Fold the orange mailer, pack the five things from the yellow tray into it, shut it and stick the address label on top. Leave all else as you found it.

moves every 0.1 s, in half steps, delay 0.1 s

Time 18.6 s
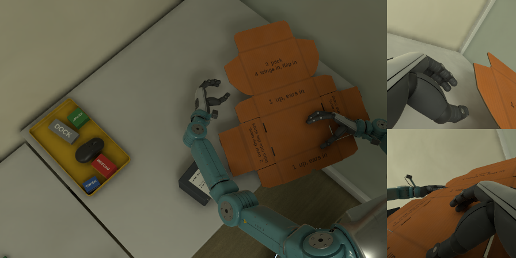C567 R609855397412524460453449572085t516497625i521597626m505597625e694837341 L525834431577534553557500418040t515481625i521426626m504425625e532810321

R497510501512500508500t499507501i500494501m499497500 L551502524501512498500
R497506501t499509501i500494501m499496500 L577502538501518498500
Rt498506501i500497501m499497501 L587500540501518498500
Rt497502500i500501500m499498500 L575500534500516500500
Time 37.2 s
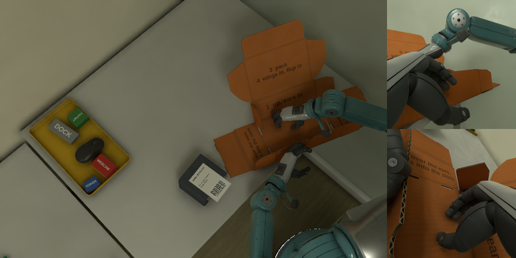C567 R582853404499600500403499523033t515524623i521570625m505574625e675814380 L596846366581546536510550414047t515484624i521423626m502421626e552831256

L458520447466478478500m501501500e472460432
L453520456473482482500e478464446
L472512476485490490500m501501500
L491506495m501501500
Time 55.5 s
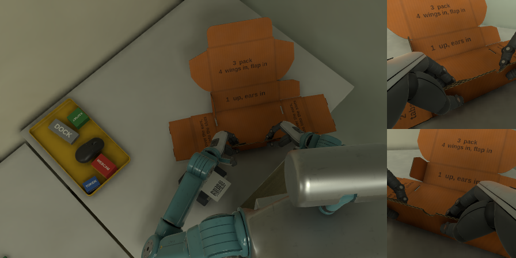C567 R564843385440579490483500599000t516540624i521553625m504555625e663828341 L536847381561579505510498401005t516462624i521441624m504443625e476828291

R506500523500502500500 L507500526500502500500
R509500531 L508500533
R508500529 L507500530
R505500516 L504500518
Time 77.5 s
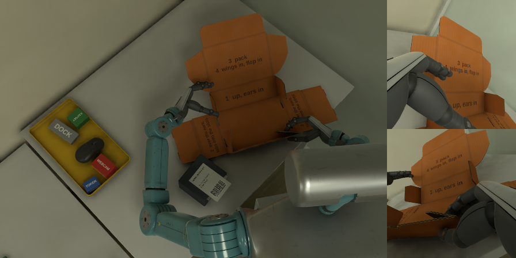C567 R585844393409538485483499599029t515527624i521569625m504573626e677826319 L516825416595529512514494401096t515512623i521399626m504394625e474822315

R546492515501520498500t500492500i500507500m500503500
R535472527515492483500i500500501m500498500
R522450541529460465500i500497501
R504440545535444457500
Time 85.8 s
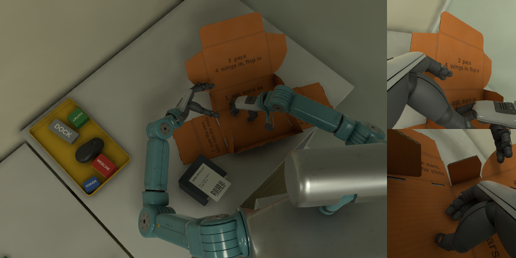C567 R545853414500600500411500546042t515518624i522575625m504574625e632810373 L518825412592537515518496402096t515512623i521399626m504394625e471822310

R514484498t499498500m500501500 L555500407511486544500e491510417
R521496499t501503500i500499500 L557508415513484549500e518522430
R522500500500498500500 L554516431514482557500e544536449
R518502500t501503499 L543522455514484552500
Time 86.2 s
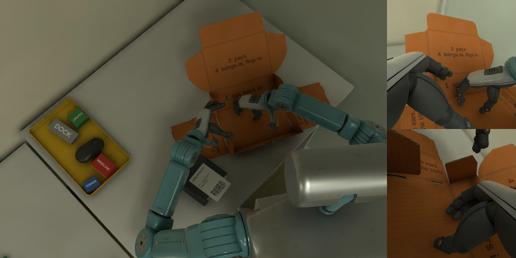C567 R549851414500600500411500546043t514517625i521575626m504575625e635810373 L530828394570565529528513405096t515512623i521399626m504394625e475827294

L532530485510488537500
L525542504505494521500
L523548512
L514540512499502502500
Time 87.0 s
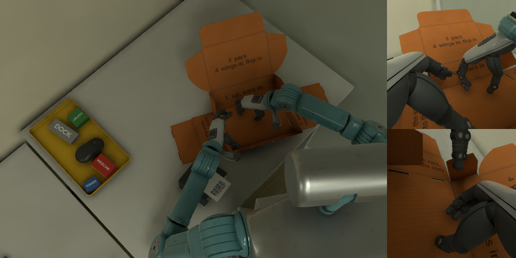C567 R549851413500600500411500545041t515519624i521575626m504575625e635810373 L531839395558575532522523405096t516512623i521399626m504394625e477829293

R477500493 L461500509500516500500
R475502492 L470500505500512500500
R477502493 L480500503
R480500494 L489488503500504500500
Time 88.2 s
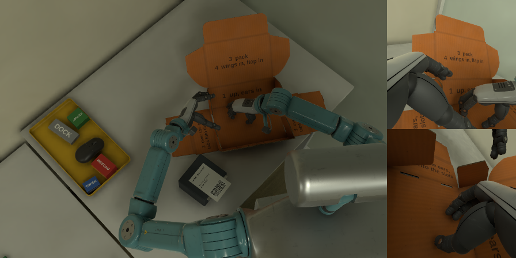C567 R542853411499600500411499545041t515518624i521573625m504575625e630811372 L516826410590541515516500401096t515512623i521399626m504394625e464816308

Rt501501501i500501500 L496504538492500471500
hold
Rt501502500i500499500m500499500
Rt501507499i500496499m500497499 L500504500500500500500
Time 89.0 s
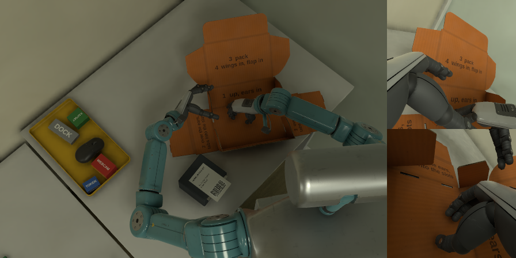C567 R542853411500600500411500545035t514521623i521569624m504571624e629811372 L516826414595529513516495401096t515512623i521399626m504394625e468819312

Rt501504500i500501500m500501500
Rt501502501i500502501m500502501
Ri500503501
Rt501501501i500504501
hold
Rt501500500m500501500
hold
Rt501500500
Rt501500500
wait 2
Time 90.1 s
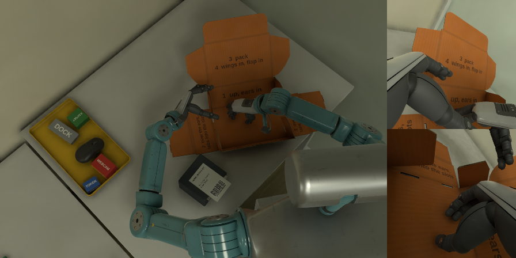C567 R542853411500600500411500545037t514520624i521570625m504573625e629811373 L516826414595529513516495401096t515512623i521399626m504394625e468819312

hold
Ri500503501
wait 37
L511518501500494496500
L521534499499490493500
L522532489497492501500
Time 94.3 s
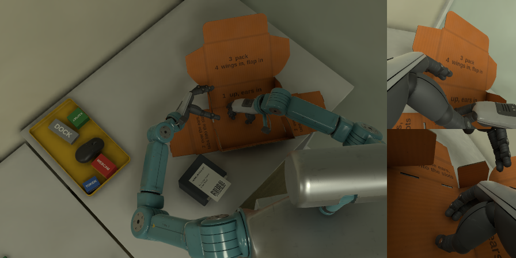C567 R542853411500600500411500545037t514520624i521570625m504574625e629811372 L518829414595527517519494402096t515512623i521399626m504394625e470821311

L514518478496496507500
L507508472
L506506471501502503500
L507508470
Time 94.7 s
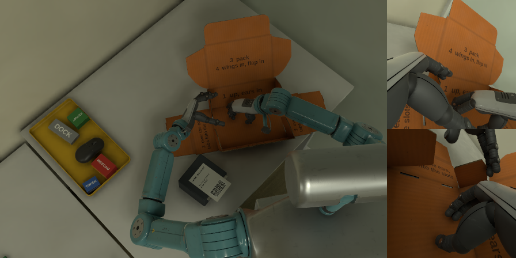C567 R542853411500600500411499545037t514520624i521570625m504574625e629811372 L521831409593531518521494402096t515512623i521399626m505393625e468821305

L508508471m499501500
L507510472
L507510474496500500500
L507512474494498499500m498501500
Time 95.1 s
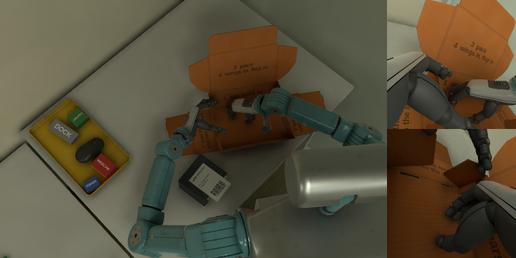C567 R542853411499600500411499545037t514520624i521570625m504574625e629811372 L522833402593531518521494402096t515512623i521399626m506393625e467820300

L507512477492498498500
L503510486m497501501
L500508496
hold
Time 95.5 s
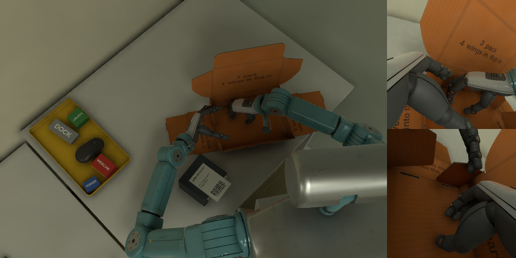C567 R542853411499600500411499545037t514520624i521570625m504574625e629811372 L523834399593531518522492403096t515512623i521399626m505395626e466820296

Lm497500500
hold
L498508504504502500500t500490501i500503500m499504499
L496512507514506503500i500508499m500510499
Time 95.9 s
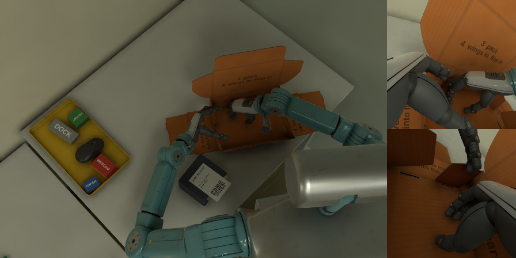C567 R542853411499600500411499545037t514520624i521570625m504574625e629811372 L524834399593531518521493402096t515510624i521400626m504396626e466820296

L495514509521506504500i500508500m500511500
L496514512517506502500t500494500i500505498m499505500
L498512512512504502500i500500499m499504500
L501514512510504503500t498494501m499502500
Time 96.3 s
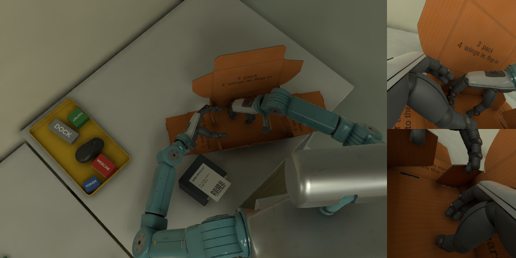C567 R542853411499600500411499545037t514520624i521570625m504574625e629811372 L523836400593531518517507402077t518499624i521408625m505406625e471824297

L501518512508504502500t497490501i500505501m499504500
L499522511506504501500t497490501i500506501m499504500
L500524509504502500500t496496500i500504500m499501500
L501528507t496502500
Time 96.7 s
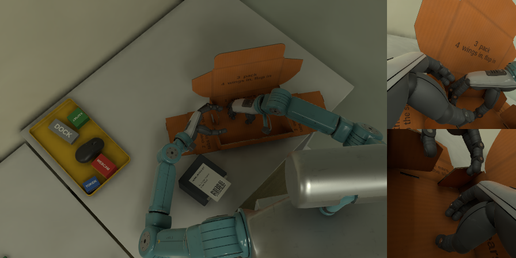C567 R542853411499600500411499545037t514520624i521571625m504574625e629811372 L523837402593531518514513402061t519489626i521413626m507412625e475827299

L501528507500500500500t496505499i500498500m497497500
Lt496506499i500497500
Lt496506499
L499514502
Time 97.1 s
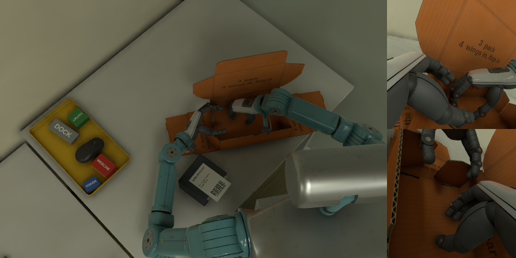C567 R542853411499600500411499545037t514520624i521571625m504574625e629811372 L523839403593531518514514402068t519493625i521411626m507410625e476828299

L499514502t496504500i500499500m497499500
L499518502
L499526502i500499500
L499530502
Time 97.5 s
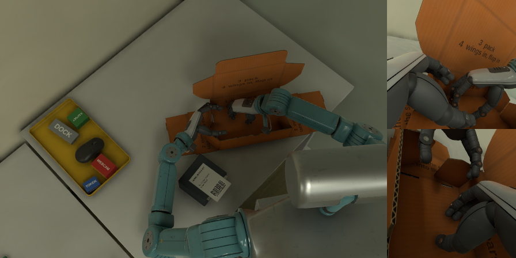C567 R542853411499600500411499545037t514520624i521571625m504574625e629811372 L523840403593532518514515402072t518496625i521410626m507408625e477828300

Lt498498500i500501500
Lt497493500i500504500m497503500
L500522500t496490499i500506500m497504500
Lt496494499i500504500
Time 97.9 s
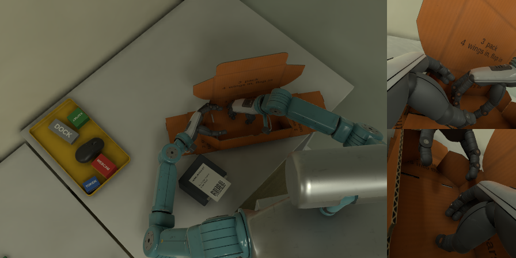C567 R542853411499600500411499545037t514521624i521571625m504574625e629811372 L523840403593532519515515402064t520490625i521413626m507409625e477828300

Lt496499499i500501500m497502500
R504516500i500503500m500501500 Lt495505500i500497500m497500501
R510486498499502502500t501496501i500506501m500504501 Lt495506500
R521446498498506508500t501489501i500512501m500510501 Lt495506500i500497500
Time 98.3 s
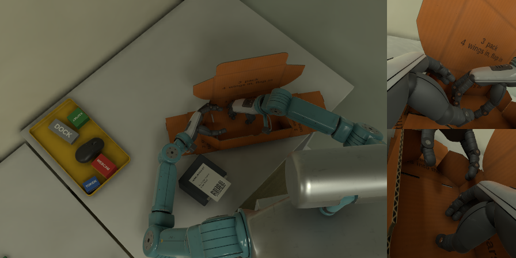C567 R543852411499600500411499546039t515520624i521574625m504575625e631811372 L523840403593532519515515402066t520491625i521412626m507409625e476828300

R541412503496512521500t500484500i500515500m500514500 Lt495504500i500498500m497500500
R566406507493518530500t500487500m500512500e589496497 Lt495504500i500498500
R589426510488524537500
R605448511483526541500i500503500
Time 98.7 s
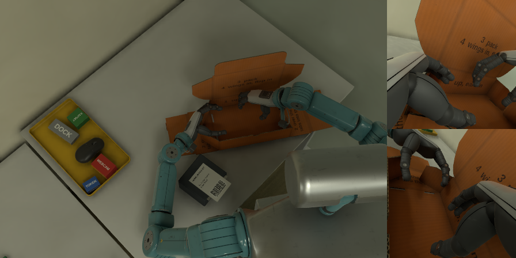C567 R555834411479598497419484557069t515505624i521588626m504589626e648811371 L523840403593533519515515402072t519496625i521410626m508408625e476828299

R611476512471528548500 Lt496500500
R610494509457530552500 Lt496495500i500503500m497503500
R610504505449530555500 Lt496492500i500504500m497504500
R608506500448530557500 Li500504500
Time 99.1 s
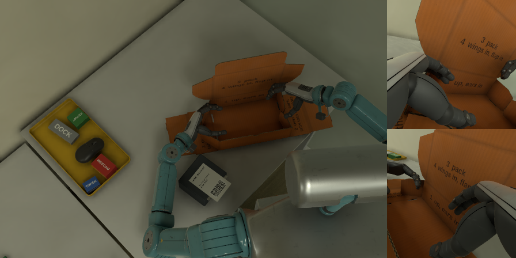C567 R577830412443580481441477578071t515504625i521590626m504590626e671815356 L523840403593533519515515402067t520492625i521412626m508409625e476828299

R602510481455530558500 Lt496498499i500501500m497502500
R593518460464530558500 Lt496502499i500498500m497501500
R579532437478528552500 Lt495504500i500497500
R570546421491524545500 Lt495505500i500497500m497500501
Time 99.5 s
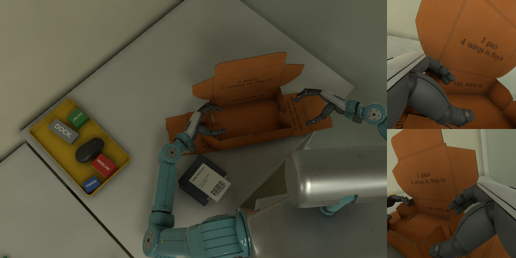C567 R596831404412544480469481593071t515504625i521590626m504590626e684818331 L523840403593533519515515402065t520491625i521412626m508409625e476828300

R565562417503524538500 Lt495505500
R565574421513528531500 Lm497500500
R560586432522530523500 Lt496503499i500499500
R553594444528530515500
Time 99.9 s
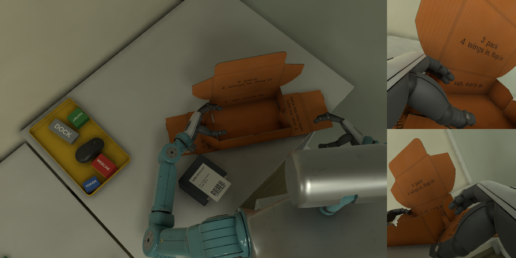C567 R610845388403523501494468595071t515504625i521590626m504590626e670829297 L523840403593533519515515402070t519495625i521410626m508408625e476828300

R541598465531526514500e400532462
R530594486536522518500e417534522 Li500499500
R519586507536518518500 Lt496502500
R506572528525512513500
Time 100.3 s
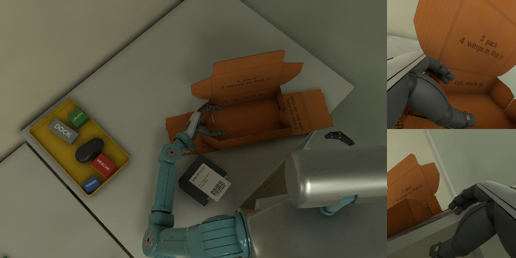C567 R619863385403508523515447583071t515504625i521590626m504590626e652836298 L523840403593533519515514402072t519496625i521410626m508408625e476827300

R498554548512504506500
R491522561
R490498558 Lt496496500i500502500
R493494535 Lt496493500i500504500m497503500
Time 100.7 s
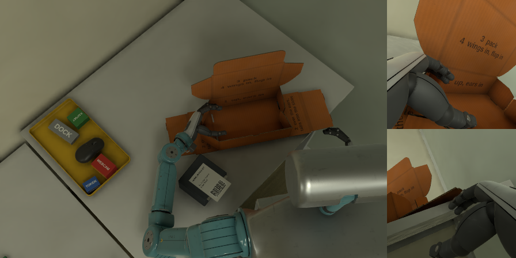C567 R618869396403503525519442580071t515504625i521590626m504590626e649838315 L523840403593533519515515402073t519497625i521410626m508408625e476827300

Lt496493500i500504500
R498502504 Lt496497500i500502500
Lt496501500i500499500m497501501
L499502502500500500500t496503500i500498500
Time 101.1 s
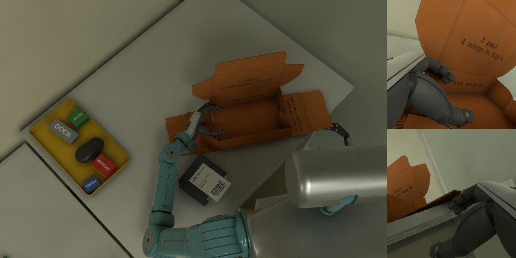C567 R618869397403504525518443580071t515504625i521590626m504590626e649838316 L523841403593533519515515402065t520491625i521413626m508409625e476827300

hold
Lm497501500
hold
hold
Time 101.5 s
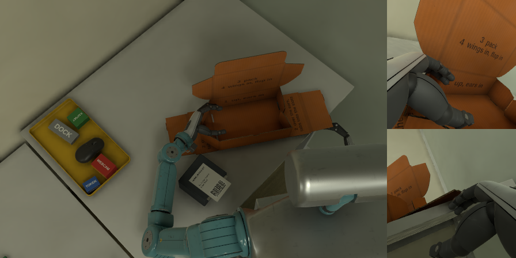C567 R618869397403504525518443580071t515504625i521590626m504590626e649838316 L523840403592534519514516402068t517493625i521412626m506409625e476827299

hold
L500500500500500500500
hold
L499502502
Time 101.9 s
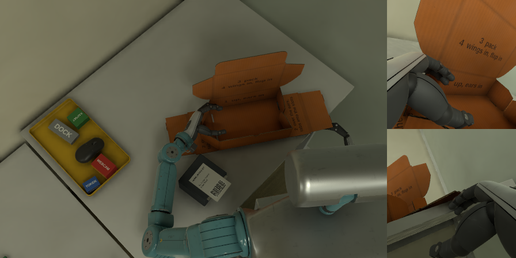C567 R618869397403504525518443580071t515504625i521590626m504590626e649838316 L523840403592534519514516402068t517493625i521411626m505409625e476827299

hold
L500500500500500500500
hold
hold
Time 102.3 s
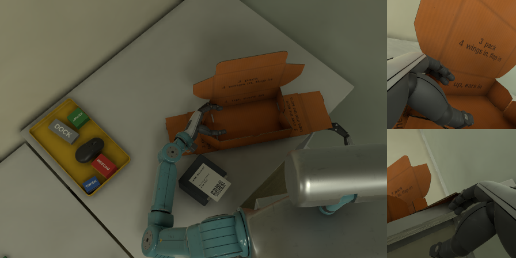C567 R618869397403504525518443580071t515504625i521590626m504590626e649838316 L523840403592535519514516402068t516493625i521411626m505409625e476827299

hold
hold
L500510500497500496500t499502500i500498500m500499500
L501522498495500493500t499505499i500496499m500498500
L501524498495500493500t498508499i500494499m499496500
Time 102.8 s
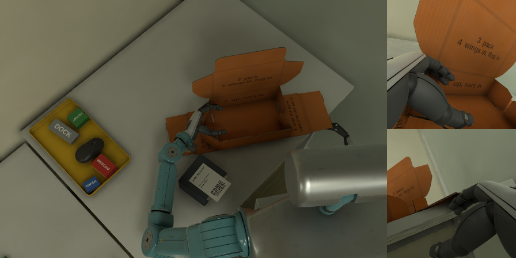C567 R618869397403504525518443580071t515504625i521590626m504590626e649838316 L523840403592533519514515402070t517494625i521410626m505409625e476827300

L502522496i500495500m498496500
L505520496497502496500t497506499m498498500
Lt496504499m497499500
Lt495504500
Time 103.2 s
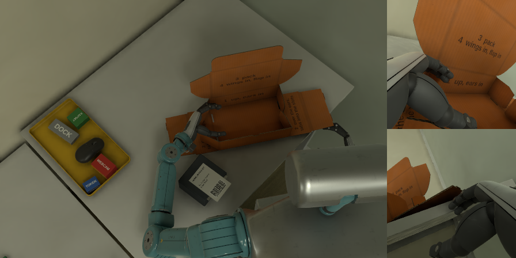C567 R618869397403504525518443580071t515504625i521590626m504590626e649838316 L523841403593533518514514402082t517501624i521405626m508403625e477828299

Lt498501500m496502501
L503512499t500499500m495502501
Lt501497501m494502501
Lt501492501i500504500m495504500
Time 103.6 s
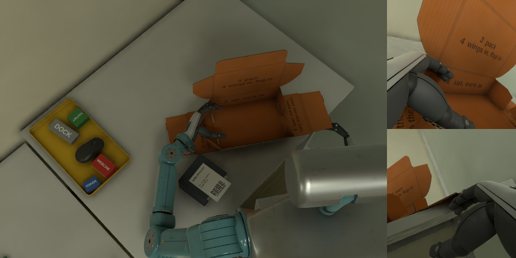C567 R618869397403504525518443580071t515504625i521590626m504590626e649838316 L523841403593532519515516402084t514503624i521405626m508402625e477828299

Lt501488501i500508500m496506500
Lt501488501i500508501
L503510499488500494500t500494501i500503501m498503501
L505502498478496491500t500506500i500494501m498497501
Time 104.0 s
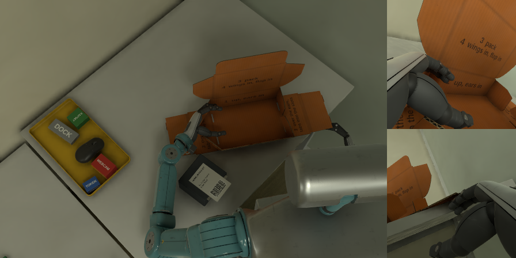C567 R618869397403504525518443580071t515504625i521590626m504590626e649838316 L523841403593532519515516402067t516491626i521412626m508406625e477828299

L506496496472496488500t500518498i500486499m496491501
L505494496473496491500t500520497i500485498m496489500
L505492496477496493500t500515497i500490497m495491499
L505490496479496493500i500495498m495494499
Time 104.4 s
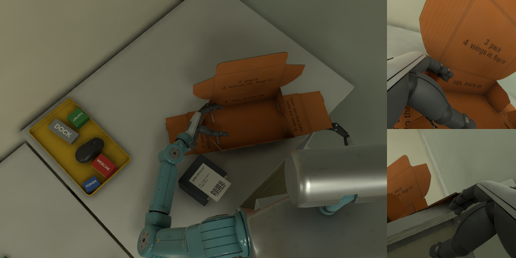C567 R618869397403504525518443580071t515504625i521590626m504590626e649838316 L524838402593531518519501402096t515508624i521397625m508396625e471824299

R500500500 L504488497480496494500
L504488497480494494500t500501500m495498500
L501488498485496494500e479482505
Le487488503
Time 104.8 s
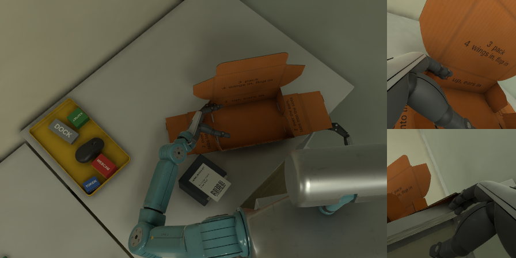C567 R618869397403504525518443580071t515504625i521590626m504590626e649838316 L525836401594530518522488403096t515513623i521398626m503391625e466820299

L500498500m501501500
Lm502502500
hold
hold
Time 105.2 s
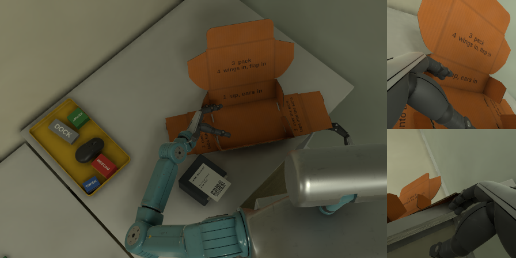C567 R618869397403504525518443580071t515504625i521590626m504590626e649838316 L525835401594529517522486404096t515513623i521398626m503392625e465819300

hold
L499478497508502502500
L496458495516504504500
L486460509516504504500
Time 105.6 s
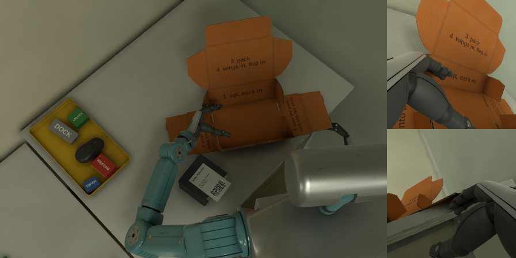C567 R618869397403504525518443580071t515504625i521590626m504590626e649838316 L525832401594529517521490403096t515513623i521398626m504393625e464818299

L479476527511504501500
L472488546
L473496549
L484498532
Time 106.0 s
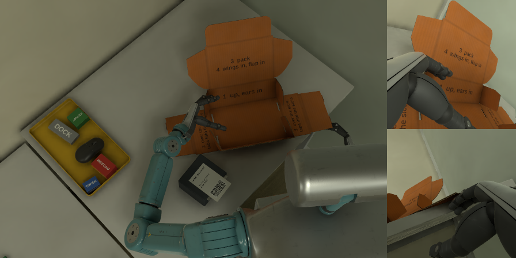C567 R618869397403504525518443580071t515504625i521590626m504590626e649838316 L520827408594529517519496402096t515513623i521398626m504393625e466819306

L494500512
hold
hold
L488514501504500493500
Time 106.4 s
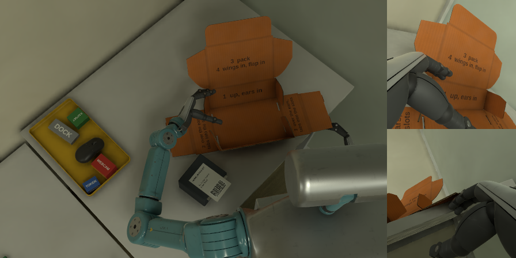C567 R618869397403504525518443580071t515504625i521590626m504590626e649838316 L518827411594529517519496402096t515513623i521398626m504393625e467819307

L477526502506500483500
L482526500502498483500
L494516499496498487500
L503508490
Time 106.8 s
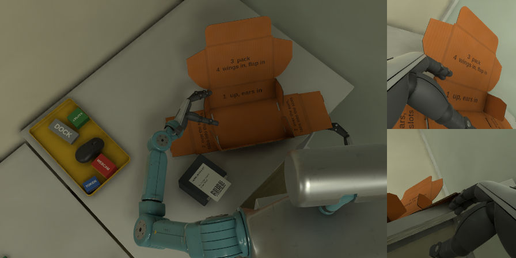C567 R618869397403504525518443580071t515504625i521590626m504590626e649838316 L515831411596519518519496402096t515513623i521398626m504393625e471823306

L507504481501500498500
L508502475
L511504474m500501501
L510506476
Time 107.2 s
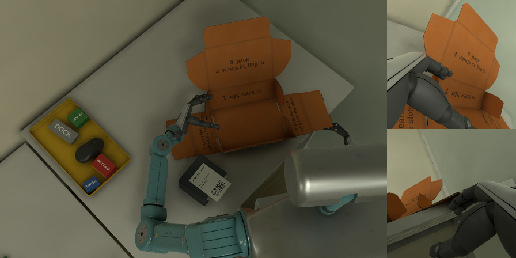C567 R618869397403504525518443580071t515504625i521590626m504590626e649838316 L517832407597518518519496402096t515513623i521398626m504393625e471824301

L509506478
L509506478498500499500m500501500
L510508476496500500500
L512510477494500499500
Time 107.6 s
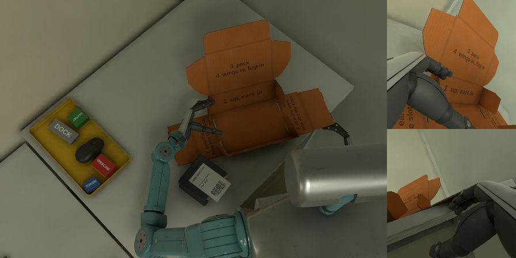C567 R618869397403504525518443580071t515504625i521590626m504590626e649838316 L519833402597517519520495402096t515513623i521398626m506393625e471824297

L511514479492500498500
L507516486498502499500m497501500
L502518492506502501500m496501500
L499514497506502501500
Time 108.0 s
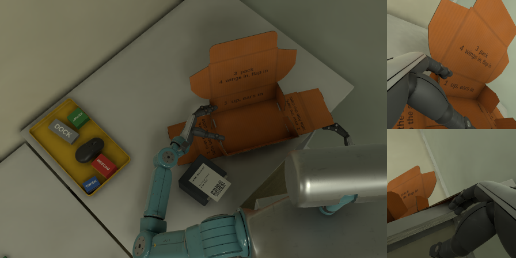C567 R618869397403504525518443580071t515504625i521590626m504590626e649838316 L520834398597518519520496402096t515513623i521398626m508394625e472825294

hold
Lm495500500
Lm494500500
R503500495t500503500i500499500m500497500
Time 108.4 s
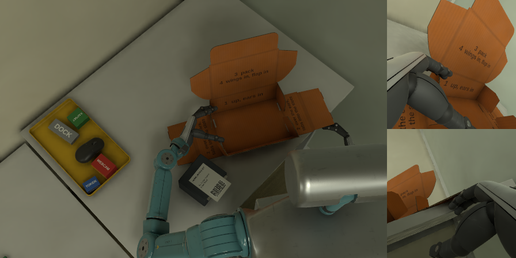C567 R618869397403504525518443580071t515504625i521590626m504590626e649838316 L520834398597518519519499402096t515513623i521398626m508394625e473826293

R513496466500494500500t500508500i500493500m500492500 Lm493500500
R523486442498488499500t500512500i500489500m500488500
R517464450487484491500t500511500i500489500m500488500 Lm492499500
R501440471474482484500t500508500i500491500m500494500 L502510501
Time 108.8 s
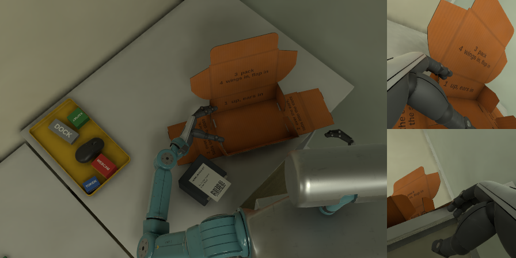C567 R621865388402507517511446583050t515514625i521580626m504578626e654837306 L520834398597518519519500402096t515513623i521398626m506394625e473826293

R487426486469480482500t500503500m500496500 Lm492499500
R467410512468474484500t500502500e590462483 Lm492500500
R447396538470468484500t500505499i500495499m500496499e604458542 Lm492500500
R433398560473466482500t500501500i500499500m500500499 Lm492500500
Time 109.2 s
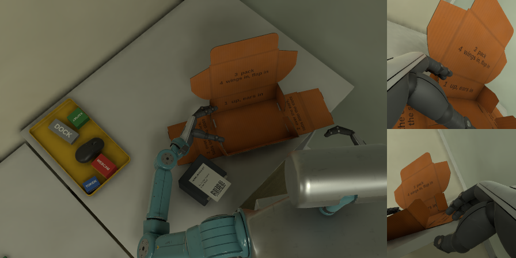C567 R614847389403522495487466593040t515519624i521574626m504574626e672829302 L520834398597518519519500402096t515513623i521398626m505394625e473826293

R425408576479468476500i500501500 Lm492500500
R420418585491472466500i500502500m500501500
R418430588501476458500e511454663
R416450576516476452500e475466649
